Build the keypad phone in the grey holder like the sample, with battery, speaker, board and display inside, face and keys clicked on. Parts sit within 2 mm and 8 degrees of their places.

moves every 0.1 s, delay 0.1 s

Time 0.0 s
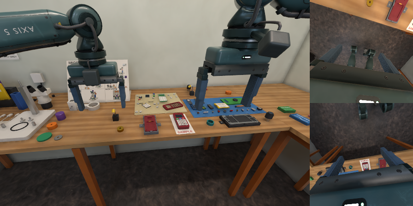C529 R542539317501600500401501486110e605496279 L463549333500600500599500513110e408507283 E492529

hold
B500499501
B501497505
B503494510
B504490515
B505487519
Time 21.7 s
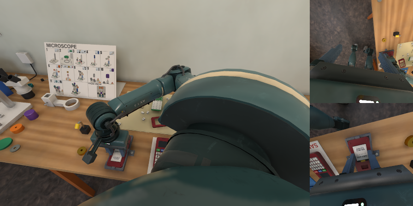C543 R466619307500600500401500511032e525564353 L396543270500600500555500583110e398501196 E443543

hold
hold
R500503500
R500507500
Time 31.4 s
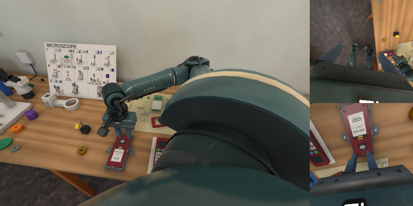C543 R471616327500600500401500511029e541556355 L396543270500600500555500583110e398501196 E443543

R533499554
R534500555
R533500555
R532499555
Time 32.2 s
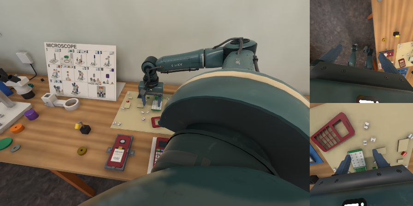C543 R501616375501600499401501512065e567539348 L396543270500600500555500583110e398501196 E443543

R512512521
R505510509
hold
hold
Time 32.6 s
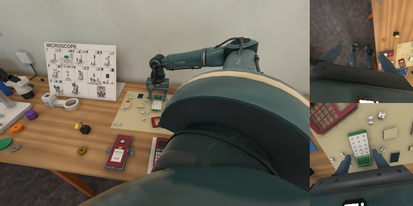C543 R505619383501600499401501512065e566540348 L396543270500600500555500583110e398501196 E443543

hold
hold
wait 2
R500501500
hold
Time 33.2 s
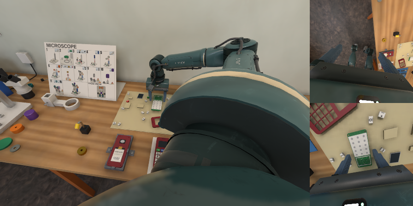C543 R505619383501600499401501511065e566540348 L396543270500600500555500583110e398501196 E443543

hold
R500505500
R500511499
R500511499
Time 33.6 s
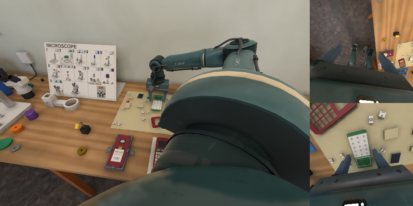C543 R505621383501600499401501511065e566540348 L396543270500600500555500583110e398501196 E443543

R500507500
R500504501
R500502500500500500483
hold
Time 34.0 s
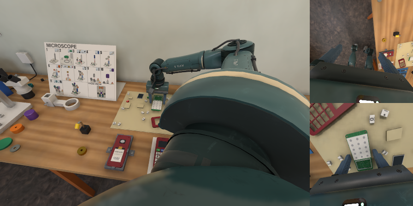C543 R505624383501600499401501511065e565541348 L396543270500600500555500583110e398501196 E443543

hold
hold
R500498500
R499488499
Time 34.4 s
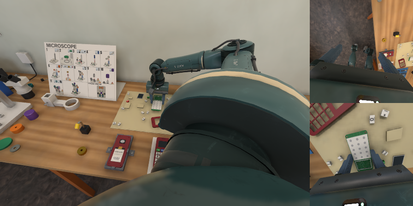C543 R505624383501600499401501511053e565541348 L396543270500600500555500583110e398501196 E443543

R497477495500500501494
R487478481
R477486465500500500500
R469494454
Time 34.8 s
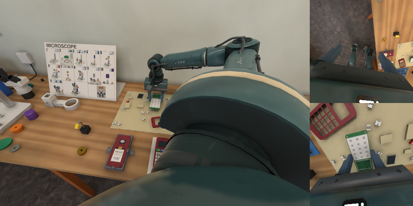C543 R501616377500600500401500512053e567539348 L396543270500600500555500583110e398501196 E443543

R467498450
R466500448
R466500448e477515510
R466500448e470515511
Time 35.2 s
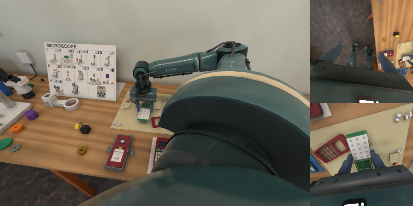C543 R487615356500600500401501511053e562543350 L396543270500600500555500583110e398501196 E443543

R466499450
R468500452
R471501456
R479505467
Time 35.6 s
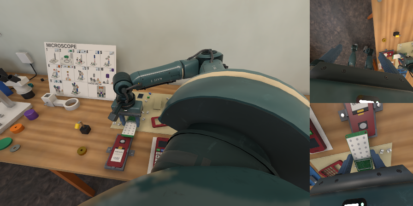C543 R474615335501600500401501511053e548551354 L396543270500600500555500583110e398501196 E443543

R487509479
R494508490
hold
R500501500
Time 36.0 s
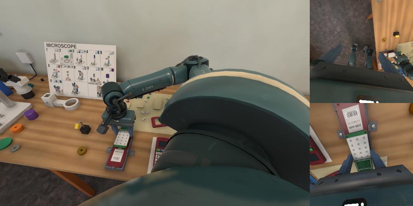C543 R469618327501600500401501511053e538556355 L396543270500600500555500583110e398501196 E443543

hold
hold
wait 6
R498500486
R496500472
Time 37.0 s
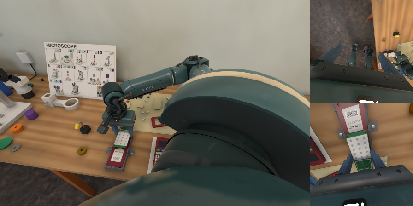C543 R469618327500600500401500512053e538557355 L396543270500600500555500583110e398501196 E443543

R495500465
R495501468
R497502477
R498502487
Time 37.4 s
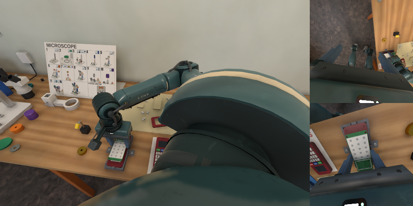C543 R467618313500600500401500511053e531561355 L396543270500600500555500583110e398501196 E443543

R499502495
R500502498
R500503500
R500503500
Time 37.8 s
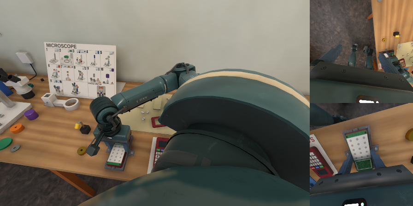C543 R467619311500600500401500511053e528563354 L396543270500600500555500583110e398501196 E443543

R500504500
R500504500
hold
hold
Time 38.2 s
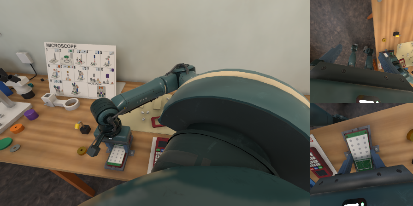C543 R466620311500600500401500511053e528563354 L396543270500600500555500583110e398501196 E443543

R499501500
R499499499
hold
R501499499
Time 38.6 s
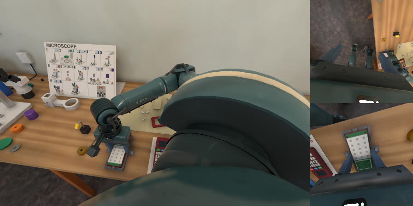C543 R466620311500600500401500511053e528563354 L396543270500600500555500583110e398501196 E443543

hold
R502500500
R501500501
R500500502
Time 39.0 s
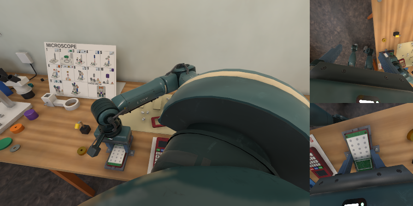C543 R467620311500600500401500511053e529563354 L396543270500600500555500583110e398501196 E443543

R499500501
R498500500
R498499499
R499500499
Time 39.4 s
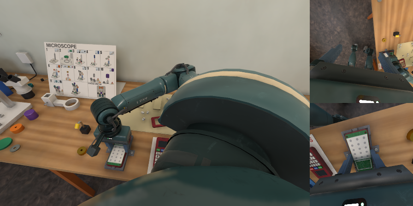C543 R466620311500600500401500511053e528563354 L396543270500600500555500583110e398501196 E443543

R500501499
R501502500
hold
hold
hold
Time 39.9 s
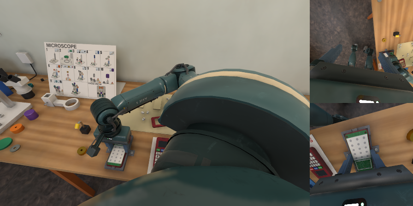C543 R466620311500600500401500511053e528563354 L396543270500600500555500583110e398501196 E443543

R501500500500500500510
R501500500500500500506
R500499501
R500491505500502500500
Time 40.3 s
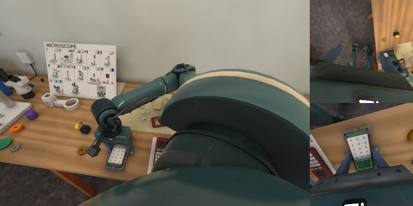C543 R467620311500600500401500511059e529563354 L396543270500600500555500583110e398501196 E443543

R501483512500506500500
R504486528500514500500
R507495544500523500496
R509500554500529500500
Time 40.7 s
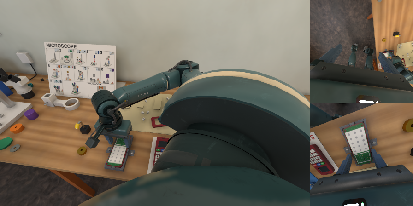C543 R467616317500600500402500521059e532560355 L396543270500600500555500583110e398501196 E443543

R509500557501530500500
R508499558501530500500
R509499558500531500500
R509500559500531500500
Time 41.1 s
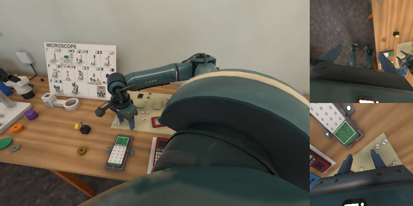C543 R471615341500600500420500561055e544554355 L396543270500600500555500583110e398501196 E443543

R509500559501531500500
R509500558501531500500
R509500558500531500500e499495501
R509500558500531500500
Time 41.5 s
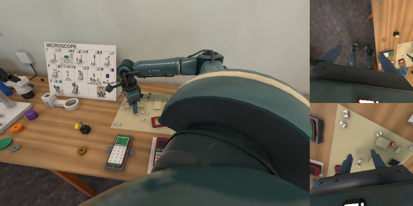C543 R475615366501600500456500590055e548552354 L396543270500600500555500583110e398501196 E443543

R508500558501531500500
R508502553500529500500
R507503547500526500500
R504510531501516500500
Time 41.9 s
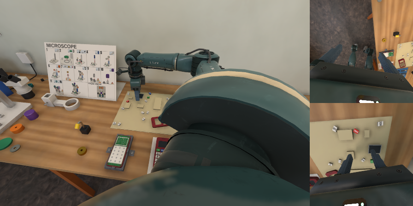C543 R478616391501600500500500600055e544552355 L396543270500600500555500583110e398501196 E443543

R501517515501507500500
R500514504
R500506501
R500501500
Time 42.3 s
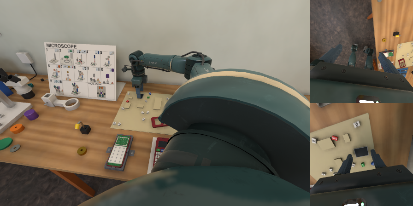C543 R479621399501600500516500599055e539554355 L396543270500600500555500583110e398501196 E443543

hold
hold
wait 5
R500505500500501500500
R500509500
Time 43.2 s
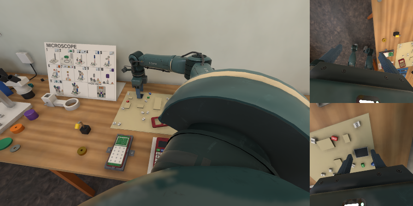C543 R479621399501600500515500599055e539554355 L396543270500600500555500583110e398501196 E443543

R500509500
R500506500
R500504500
R500502500500500500483
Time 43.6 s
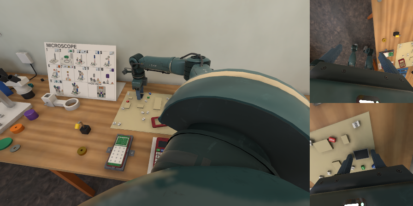C543 R479624399501600500516500599055e539556355 L396543270500600500555500583110e398501196 E443543

R500501500
hold
hold
R500498500
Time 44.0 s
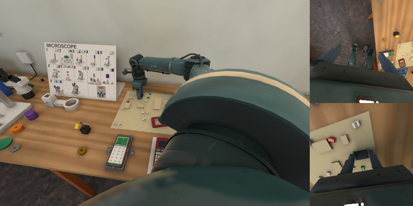C543 R479625399501600500516500599043e539556355 L396543270500600500555500583110e398501196 E443543

R500487499500500500494
R499475495500502500500
R496475477500512500500
R494482457500523500500
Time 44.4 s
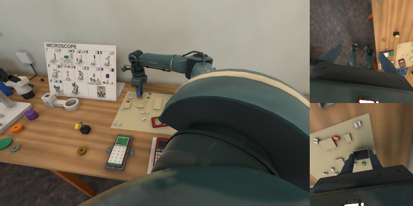C543 R479618398501600500519500598043e540554355 L396543270500600500555500583110e398501196 E443543

R492491444500530500500
R491496439499533500500
R490499437499534500500
R491500437499535500500
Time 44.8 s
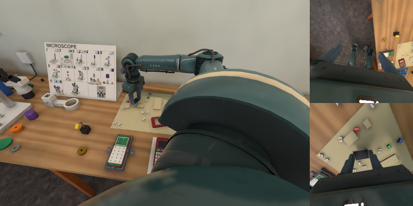C543 R476615374500600501559499581043e547551354 L396543270500600500555500583110e398501196 E443543

R491500437499535500500
R490500436499534500500
R490500436499534500500
R491500436499534499500e480512502
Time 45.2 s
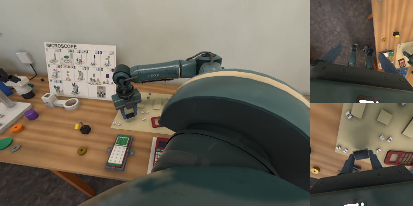C543 R471614343500600500593500537043e546555354 L396543270500600500555500583110e398501196 E443543

R491500439500533499500
R491500445500530500500
R494505459499523500500
R496510474499515500500
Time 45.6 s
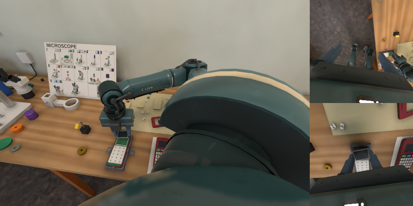C543 R468614322500600501600500499043e537559355 L396543270500600500555500583110e398501196 E443543

R498508488500508500500
R499504496
hold
hold
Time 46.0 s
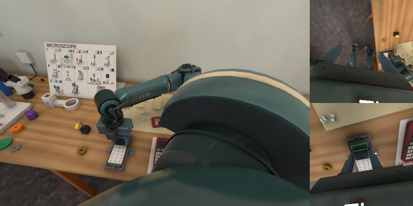C543 R467617317500600500599500489043e533563354 L396543270500600500555500583110e398501196 E443543

hold
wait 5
R500500504499500501500
R500501507498500502500
R500502506
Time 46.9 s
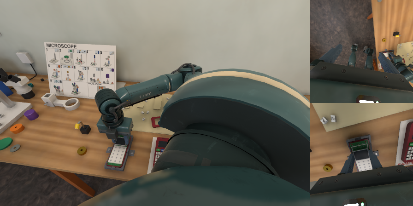C543 R467617319499600499599501489043e534563354 L396543270500600500555500583110e398501196 E443543

R500502504
R499502502
R500503501
R500504500
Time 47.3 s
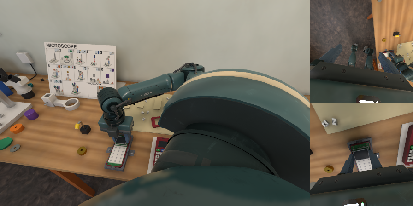C543 R467618320499600499599501489043e536563354 L396543270500600500555500583110e398501196 E443543

R500504500
R501502501
R502501501
R501500500500500499500
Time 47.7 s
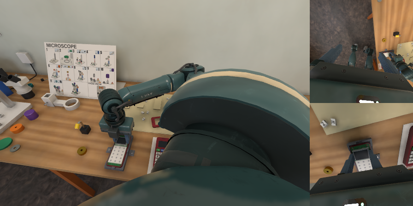C543 R467619320499600499599501489043e536563354 L396543270500600500555500583110e398501196 E443543

R500501499501500498500
hold
R499500500
hold
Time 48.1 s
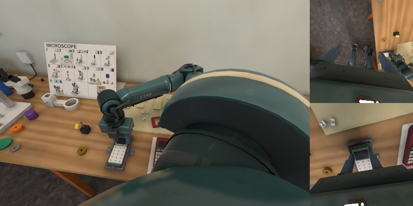C543 R467619320500600500599500489043e535563354 L396543270500600500555500583110e398501196 E443543

hold
R500500500501500500510
R500500500501500500506
hold
hold
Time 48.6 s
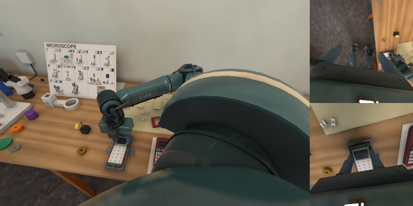C543 R467619320500600500599500489049e535564354 L396543270500600500555500583110e398501196 E443543

R501499501500499500500
R504492502500495500500
R509486506500489500500
R521490514500476500500
R533497521500463500522
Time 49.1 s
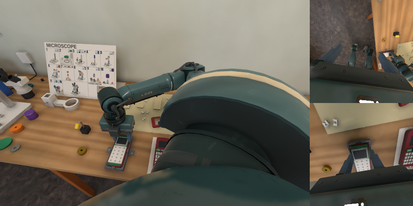C543 R469616321500600500600500496049e537561354 L396543270500600500555500583110e398501196 E443543

R539500525500455500500
R541500527500452500500
R543500528500450500500
R543500528500450500500
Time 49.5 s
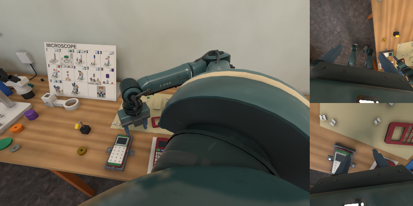C543 R485616331500600500584500554070e556549352 L396543270500600500555500583110e398501196 E443543

R543500527500450500500
R542499527500451500500
R540500526500453499500
R535502523500458499500e520478482
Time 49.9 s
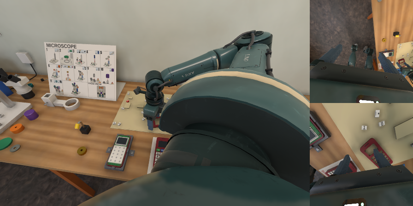C543 R505615344499600499520501598071e575529341 L396543270500600500555500583110e398501196 E443543

R524508517500471500500
R512512509500484500500
R505510503
hold
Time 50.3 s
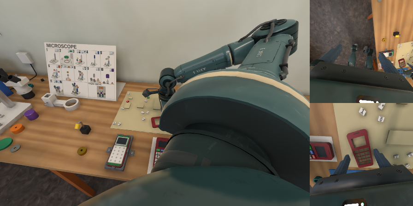C543 R514619350500600499484501599071e578527339 L396543270500600500555500583110e398501196 E443543

R500501500
hold
hold
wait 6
R500506500
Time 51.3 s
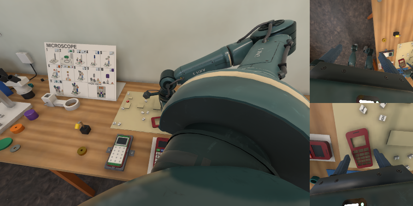C543 R514620350500600499483501599071e578527339 L396543270500600500555500583110e398501196 E443543

R500511500500499500500
R500511500
R500507500
R500504500
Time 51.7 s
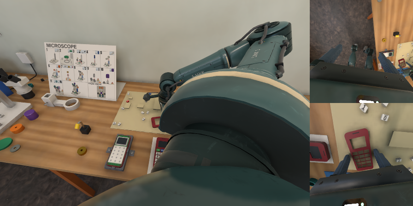C543 R514623350500600499482501598071e577528340 L396543270500600500555500583110e398501196 E443543

R500502500500500500483
hold
hold
hold
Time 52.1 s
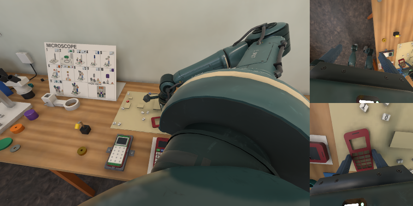C543 R514624350500600499482501598059e576529340 L396543270500600500555500583110e398501196 E443543

R500498500
R499488499500500500494
R497478497501502500500
R488476486500513500500
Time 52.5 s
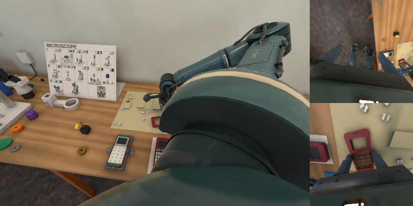C543 R514621350500600499482501598059e578527339 L396543270500600500555500583110e398501196 E443543

R477481474500526500500
R468490465500535500500
R464497461500539501500
R461500457500542501500
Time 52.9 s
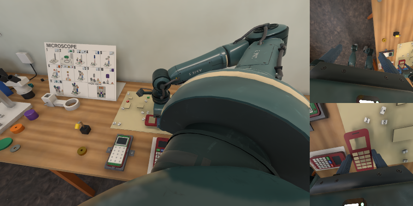C543 R503614338500600500522500598059e572534344 L396543270500600500555500583110e398501196 E443543

R460500456500543500500
R460500456500544500500
R460500456499545500500e441544516
R460500455499545501500
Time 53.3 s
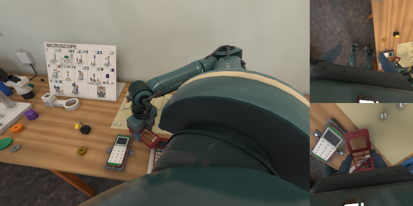C543 R487614320500600500574500567059e551553353 L396543270500600500555500583110e398501196 E443543

R460500455500544500500
R462500457500541500500
R466500462499537500500
R475505472499528500500
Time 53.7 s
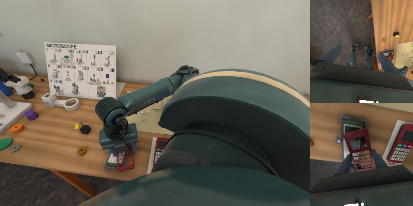C543 R472614304500600501598500519059e528567353 L396543270500600500555500583110e398501196 E443543

R484510482499518500500
R493508492500509501500
R498504497
R500501500500500500500
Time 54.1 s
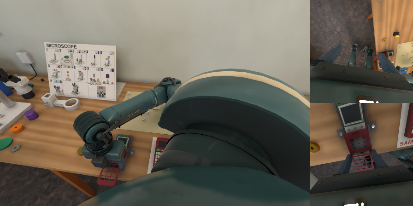C543 R464617295500600500599500489059e517574348 L396543270500600500555500583110e398501196 E443543

hold
R500500500
hold
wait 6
R502500514500500501500
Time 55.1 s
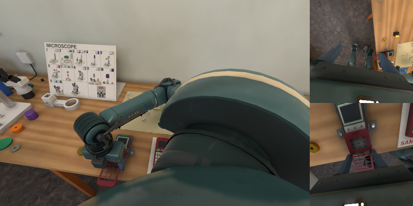C543 R464617295500600500599500489059e516575348 L396543270500600500555500583110e398501196 E443543

R503500528499500502500
R504500534
R504501532
R502501523
